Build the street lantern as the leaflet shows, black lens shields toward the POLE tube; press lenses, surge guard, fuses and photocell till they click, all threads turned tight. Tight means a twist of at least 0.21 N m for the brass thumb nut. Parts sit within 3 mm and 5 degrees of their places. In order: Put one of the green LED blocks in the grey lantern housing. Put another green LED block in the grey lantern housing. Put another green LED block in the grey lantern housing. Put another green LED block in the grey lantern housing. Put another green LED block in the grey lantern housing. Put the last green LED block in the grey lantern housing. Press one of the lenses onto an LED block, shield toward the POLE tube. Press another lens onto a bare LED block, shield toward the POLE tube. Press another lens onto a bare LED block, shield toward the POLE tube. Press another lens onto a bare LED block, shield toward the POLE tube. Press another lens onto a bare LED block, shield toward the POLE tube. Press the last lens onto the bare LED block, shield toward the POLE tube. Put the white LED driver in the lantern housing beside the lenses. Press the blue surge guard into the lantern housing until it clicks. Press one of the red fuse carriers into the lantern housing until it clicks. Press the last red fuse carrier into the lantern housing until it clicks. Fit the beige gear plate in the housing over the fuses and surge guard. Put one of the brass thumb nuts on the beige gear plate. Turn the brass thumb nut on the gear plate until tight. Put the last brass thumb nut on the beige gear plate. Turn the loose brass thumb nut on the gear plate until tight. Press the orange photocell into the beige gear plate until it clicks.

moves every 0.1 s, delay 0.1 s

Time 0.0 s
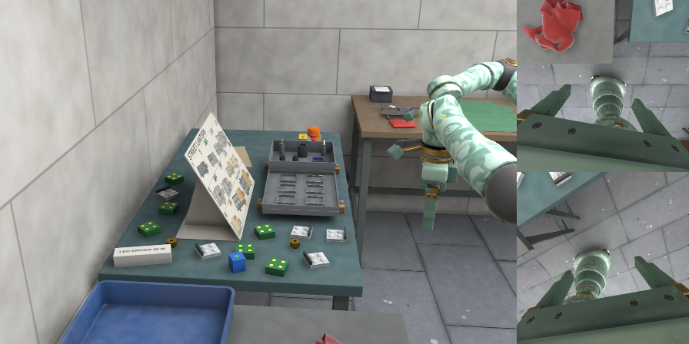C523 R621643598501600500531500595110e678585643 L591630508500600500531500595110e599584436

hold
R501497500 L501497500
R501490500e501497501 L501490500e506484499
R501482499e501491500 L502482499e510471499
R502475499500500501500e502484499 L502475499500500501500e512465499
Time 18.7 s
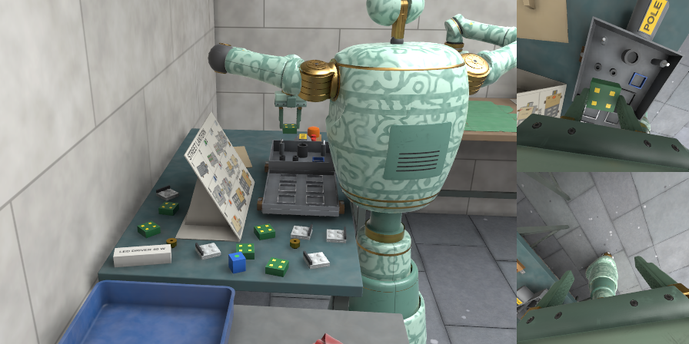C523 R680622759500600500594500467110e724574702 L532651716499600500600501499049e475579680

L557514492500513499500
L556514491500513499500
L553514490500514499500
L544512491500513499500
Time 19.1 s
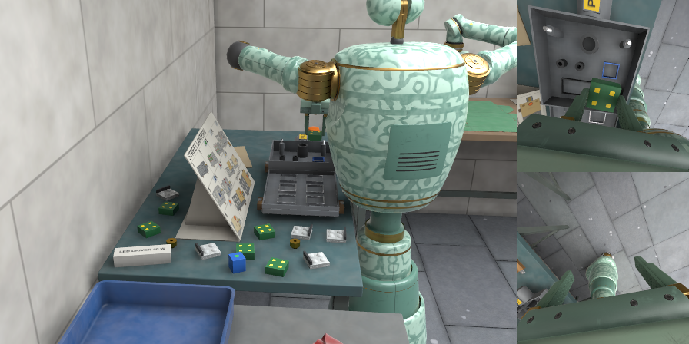C523 R680622759500600500594500467110e724574702 L555657713499600500598501480049e490581697

L533510493500511499500
L518505495499506499500
hold
L501500499
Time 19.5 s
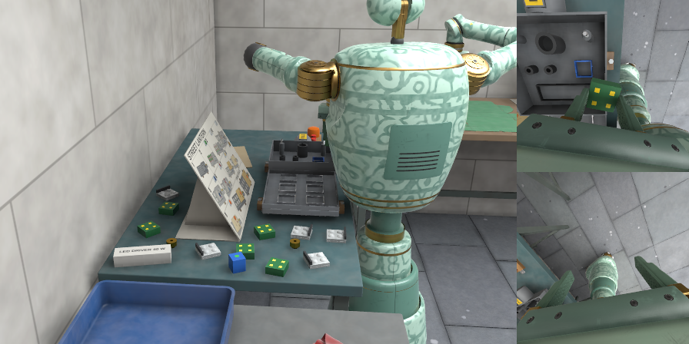C523 R680622759500600500594500467110e724574702 L566660711500600500595500468049e498583703

L500500500
B499500501
B494502510
B484506527
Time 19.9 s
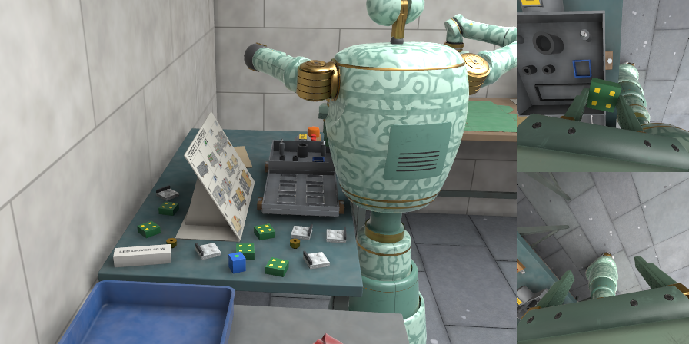C523 R680622759500600500594500467110e723574702 L566660711500600499595500468049e497583701

B472509545
B464511558
B461512562
L501499499501500500500 B465511557
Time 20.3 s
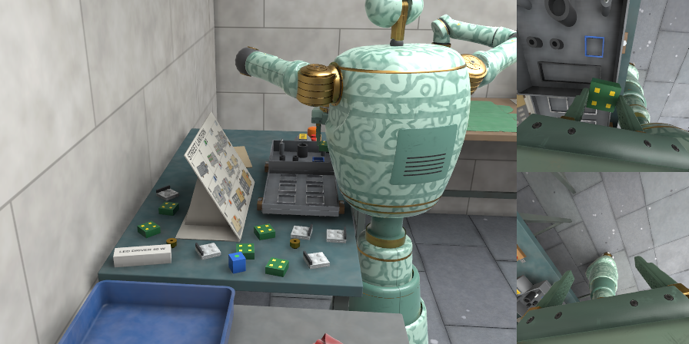C523 R661622755500600500598500480110e710574705 L555660692500600499598500481049e487583671

B471509547
B482505530
hold
hold
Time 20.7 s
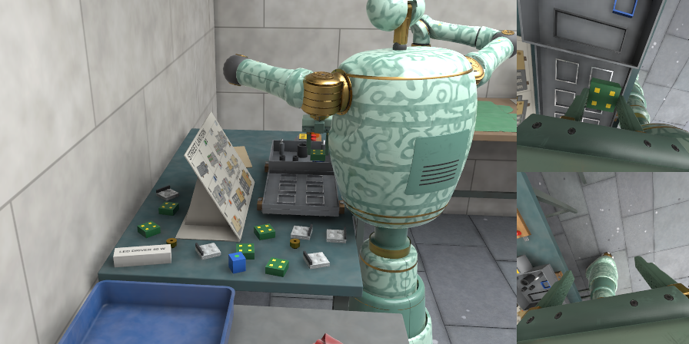C523 R646622750500600500600500492110e703574707 L548660675500600501600500493049e484583651

hold
hold
hold
hold
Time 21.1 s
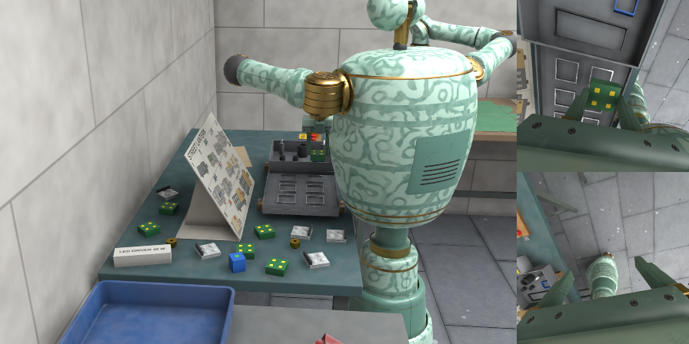C523 R646622751500600500600500492110e703574707 L548660677500600500600500493049e484583652

hold
L500500500
hold
hold
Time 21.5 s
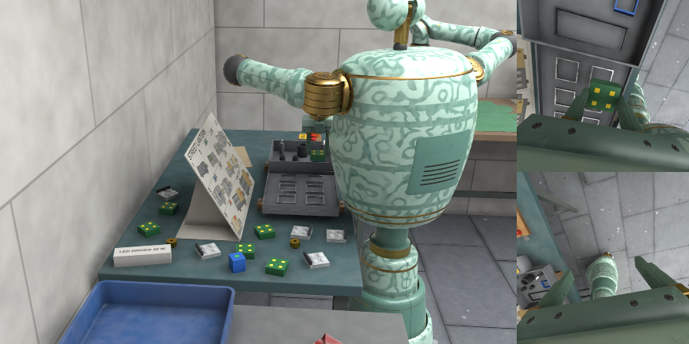C523 R646622751500600500600500492110e703574707 L548660676500600500600500493049e484584651

L500511499
L500523499
L501529499
L500527499
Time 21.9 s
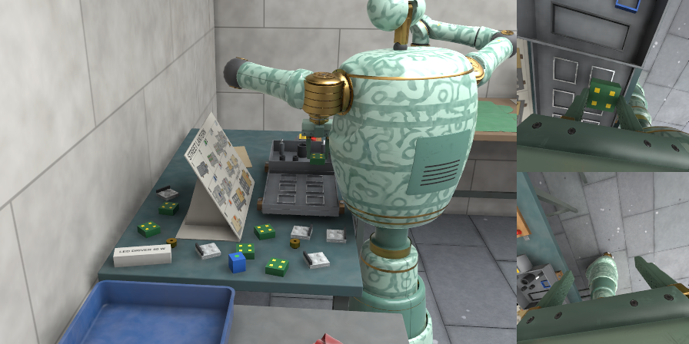C523 R646622751500600500600500492110e703574707 L548666676500600500600500493049e484589652

L500521499
L500514499
L500507500
hold
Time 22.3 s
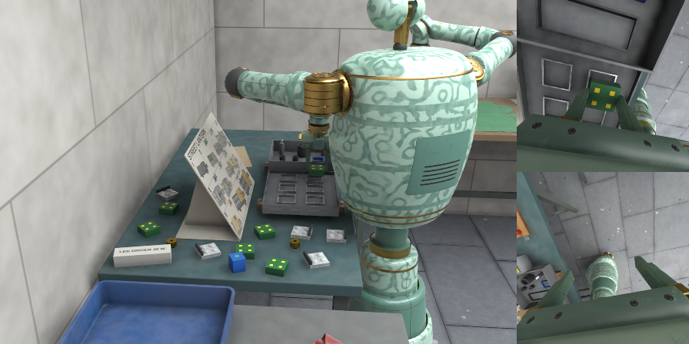C523 R646622751500600500600500492110e703574707 L548675676500600500600500493049e485594652

hold
hold
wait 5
L497501502503501502500
L495503505505500504500
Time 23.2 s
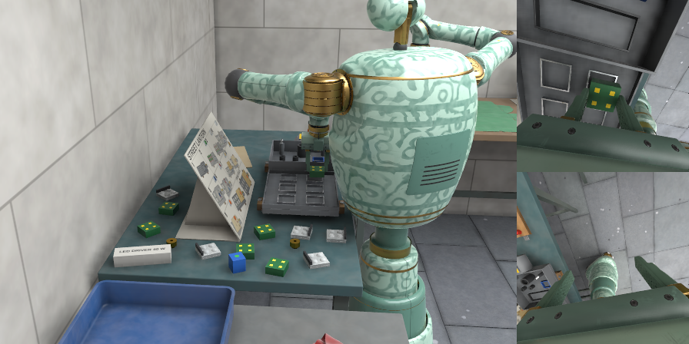C523 R646622751500600500600500492110e703574707 L548675676500600500600500493049e485594652

L496506504
L499508501501500501500
L500507500
L500504499
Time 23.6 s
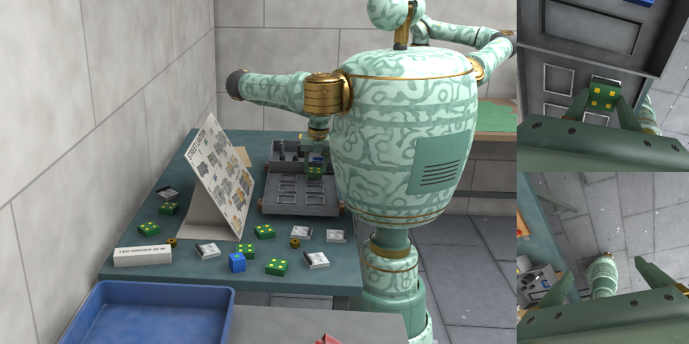C523 R646622751500600500600500492110e703574707 L547678678496600504600504492049e486596653

L501503498
L501503497
L501504499498500498500
L500506500495500496500
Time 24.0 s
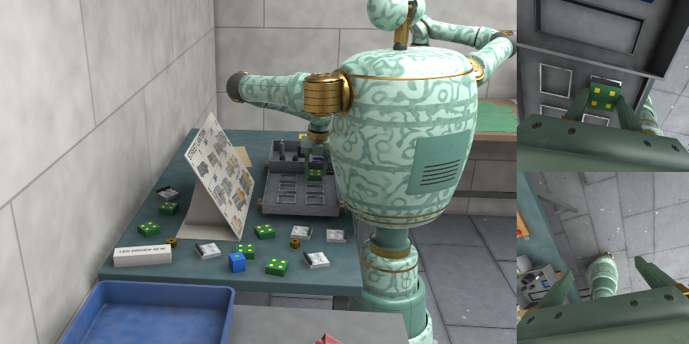C523 R646622751500600500600500492110e703574707 L547679677496600504600504492049e486597652

hold
L500501500
hold
hold
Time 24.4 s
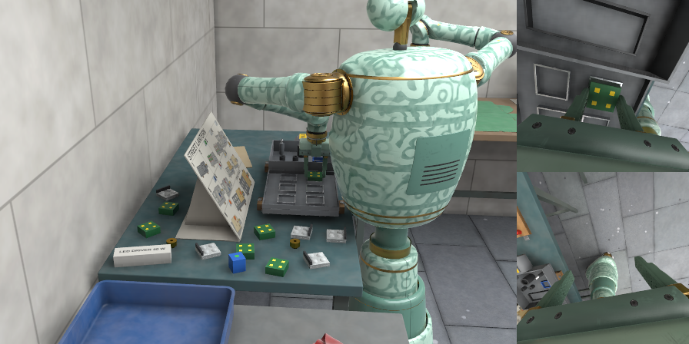C523 R646622751500600500600500492110e703574707 L547681677500600500600500492049e485598652

L500500500500500500517
hold
hold
hold
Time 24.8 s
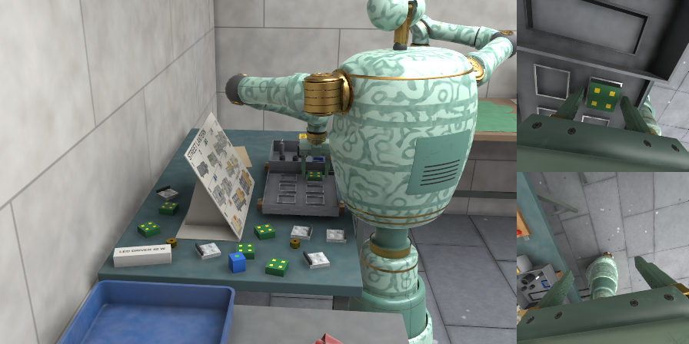C523 R646622751500600500600500492110e703574707 L547681677500600500600500492066e485598652

L500497500
L499486500
L497472499500500500514
L487461498
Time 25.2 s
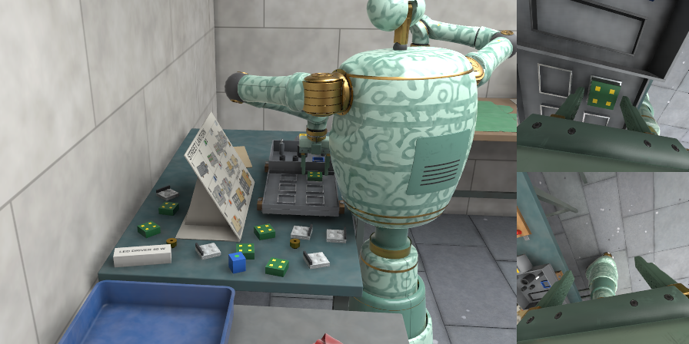C523 R646622751500600500600500492110e703574707 L546675677500600500600500492066e484594651

L476454497500501500500
L467453496500502500500
L464454495
L461456495499502500500
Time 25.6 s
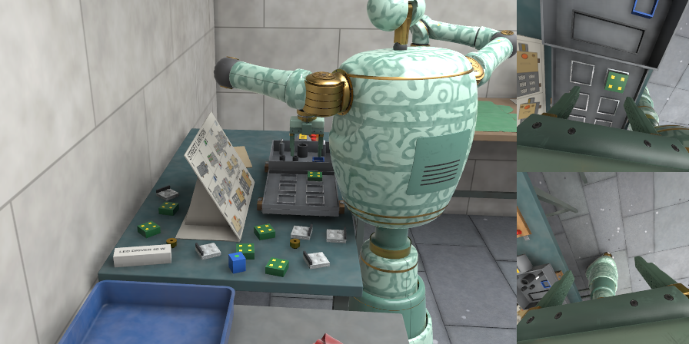C523 R646622751500600500600500492110e703574707 L534656676500600500600500490080e475581640

L461457494
L459458493
L458459492500501501500
L456460492500502501500
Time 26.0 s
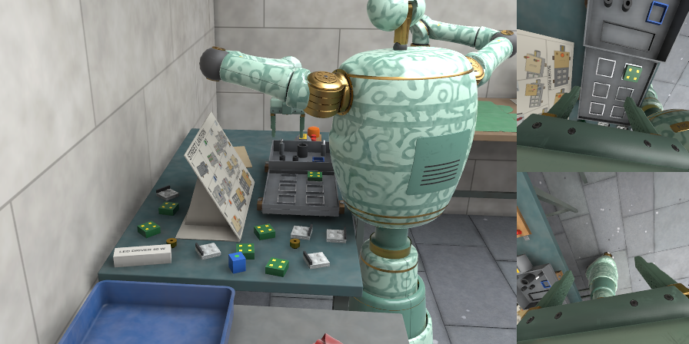C523 R646622751500600500600500492110e703574707 L518639673500600500599500489080e468572621

L456462492
L455463491499501500500
L454464489499502500500
L453465487
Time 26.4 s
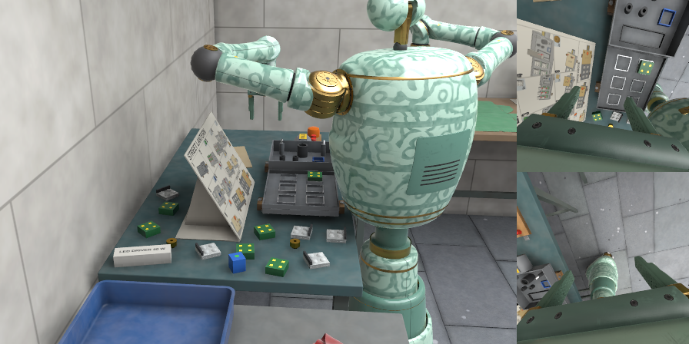C523 R646622751500600500600500492110e703574707 L500623669501600500599499486080e465570605

L452468487500502501500
L450471486
L450474485499501501500
L448478483499501501500
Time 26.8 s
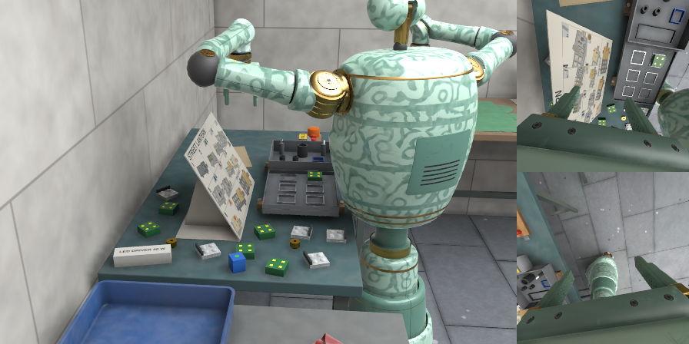C523 R646622751500600500600500492110e703574707 L480611663501600501599499484080e465570593

L447482481499502501500
L445489479
L446497478500502501500
L446508477500502501500
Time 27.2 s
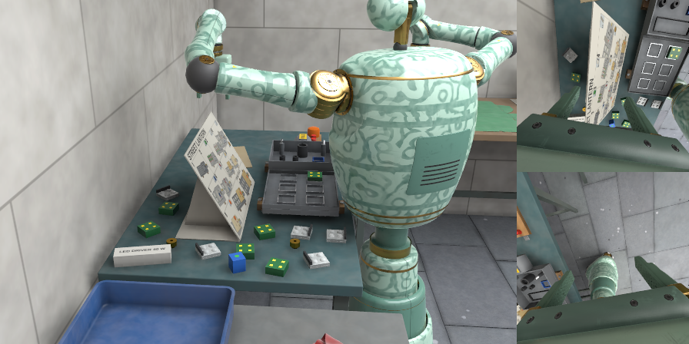C523 R646622751500600500600500492110e703574707 L458606655501600501598499481080e465574586

L449519477499502501500
L454531479
L461539481500501501500
L468546484500501501500
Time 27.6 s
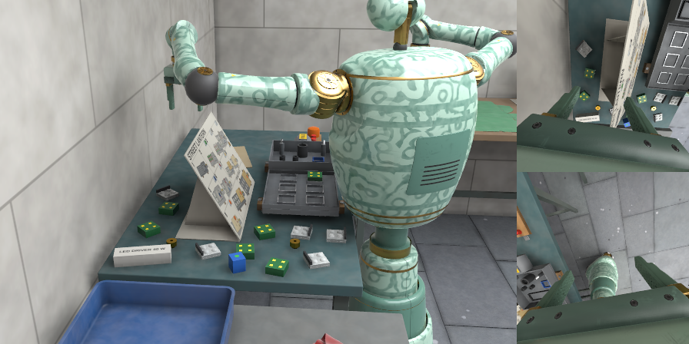C523 R646622751500600500600500492110e703574707 L440617646501600500598499479080e465581581

L474551486500501501500
L479555488
L483556490500501500500
L487558492
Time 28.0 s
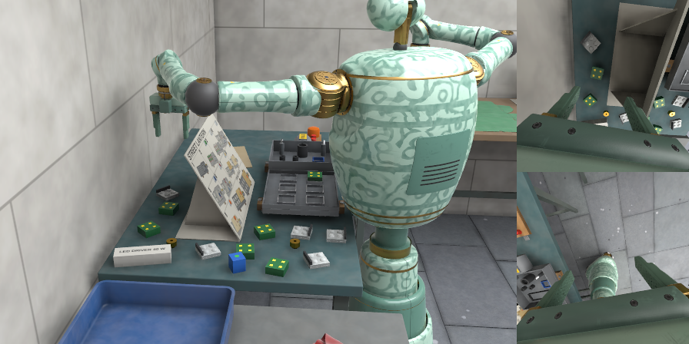C523 R646622751500600500600500492110e703574707 L431639641501600500597499478080e466586578

L490559494500501501500
L493560495
L495559496
L496557497e496506515
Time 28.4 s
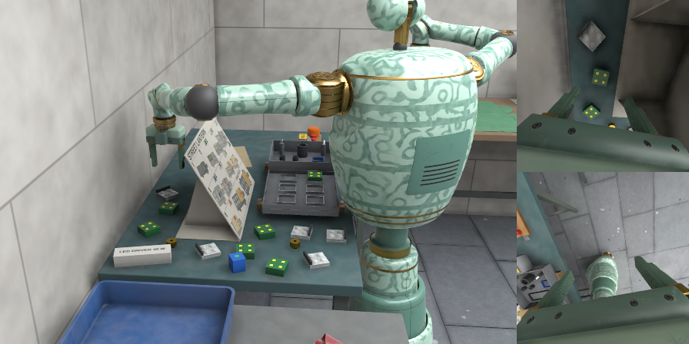C523 R646622751500600500600500492110e703574707 L428663640501600500597499477080e465589581

L498553498
L498541498
L499530497
L500516498
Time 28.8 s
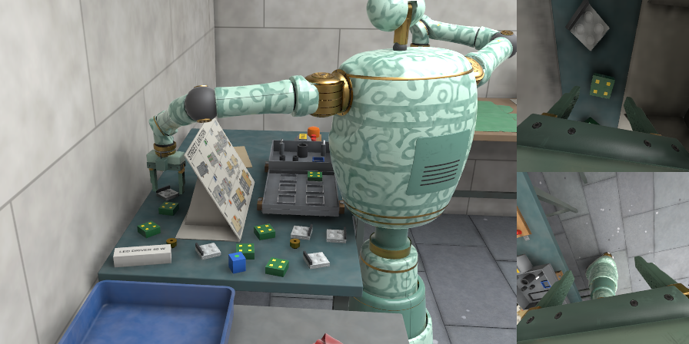C523 R646622751500600500600500492110e703574707 L427679639500600500597500477080e464591586

hold
hold
hold
hold
L499508498
